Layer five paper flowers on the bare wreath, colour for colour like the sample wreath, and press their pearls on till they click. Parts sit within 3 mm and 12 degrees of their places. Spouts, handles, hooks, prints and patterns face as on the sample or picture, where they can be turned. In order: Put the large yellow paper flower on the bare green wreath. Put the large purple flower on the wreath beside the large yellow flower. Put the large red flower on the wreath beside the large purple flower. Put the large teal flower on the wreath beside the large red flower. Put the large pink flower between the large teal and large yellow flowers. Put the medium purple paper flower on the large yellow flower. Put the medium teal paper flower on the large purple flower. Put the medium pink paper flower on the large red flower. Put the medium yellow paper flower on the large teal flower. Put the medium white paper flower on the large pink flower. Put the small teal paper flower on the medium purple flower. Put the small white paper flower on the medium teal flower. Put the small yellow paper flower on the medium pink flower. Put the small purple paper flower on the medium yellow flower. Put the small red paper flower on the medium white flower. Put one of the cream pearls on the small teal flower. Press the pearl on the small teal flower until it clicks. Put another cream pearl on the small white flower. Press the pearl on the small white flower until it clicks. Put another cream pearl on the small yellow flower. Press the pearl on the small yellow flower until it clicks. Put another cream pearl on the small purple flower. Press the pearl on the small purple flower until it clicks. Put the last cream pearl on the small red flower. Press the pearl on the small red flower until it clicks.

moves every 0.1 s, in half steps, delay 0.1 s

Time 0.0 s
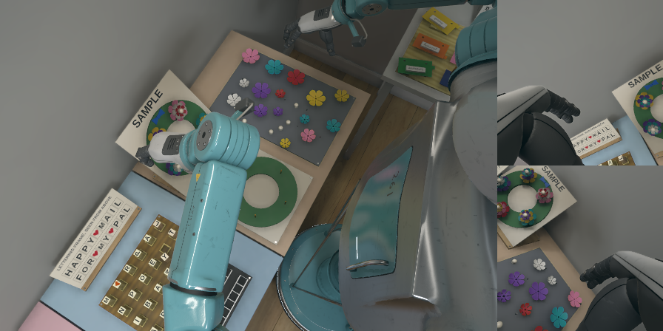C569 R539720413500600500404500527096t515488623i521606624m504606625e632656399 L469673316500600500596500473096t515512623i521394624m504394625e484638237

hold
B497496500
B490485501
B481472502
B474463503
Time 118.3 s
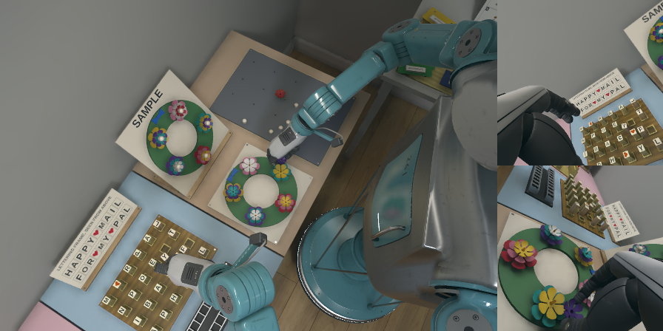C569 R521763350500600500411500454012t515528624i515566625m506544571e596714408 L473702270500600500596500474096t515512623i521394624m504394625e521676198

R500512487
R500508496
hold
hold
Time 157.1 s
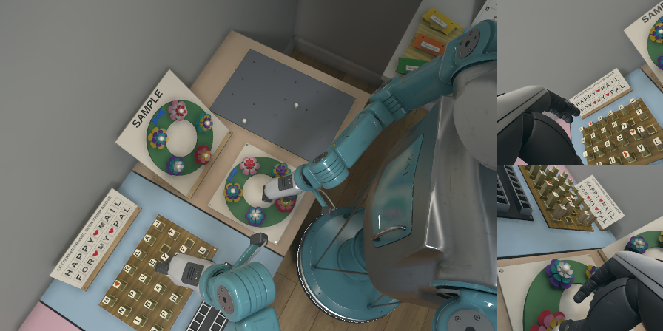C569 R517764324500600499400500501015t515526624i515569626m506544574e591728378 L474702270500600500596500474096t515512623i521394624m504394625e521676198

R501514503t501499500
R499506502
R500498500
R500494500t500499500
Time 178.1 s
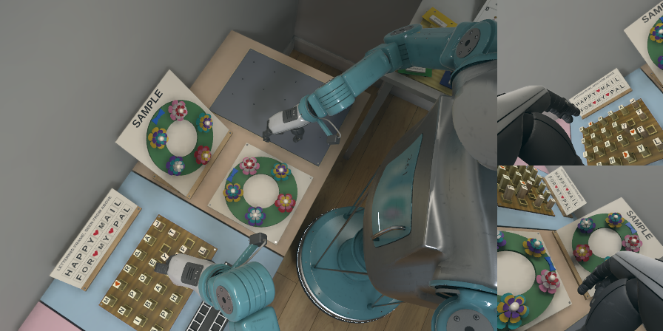C569 R523745362499600500400499501040t515509624i515584625m506544574e601714409 L473702270500600500596500474096t515512623i521394624m504394625e521676198

R539488511
R525492508
R513496505
hold
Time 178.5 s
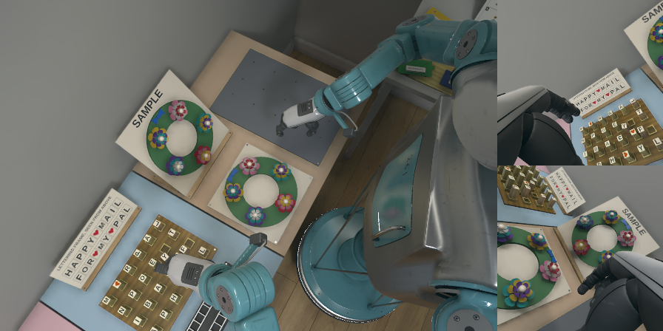C569 R529743363500600500400500501040t515509624i515584625m506544574e605712412 L473702270500600500596500474096t515512623i521394624m504394625e521676198

hold
hold
hold
hold
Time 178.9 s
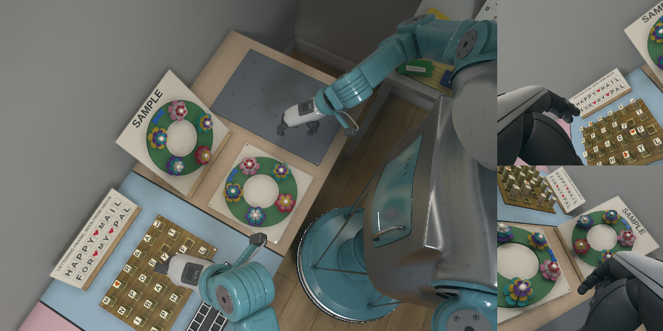C569 R530743363500600500400500501040t515509624i515584625m506544574e606711413 L473702270500600500596500474096t515512623i521394624m504394625e521676198

hold
hold
hold
hold
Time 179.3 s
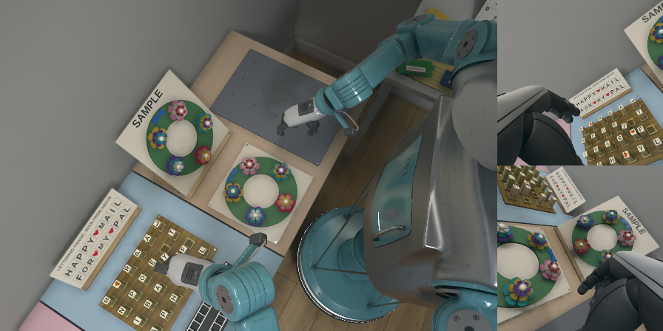C569 R530743363500600500400500501040t515509624i515584625m506544574e606712413 L473702270500600500596500474096t515512623i521394624m504394625e521676198

done
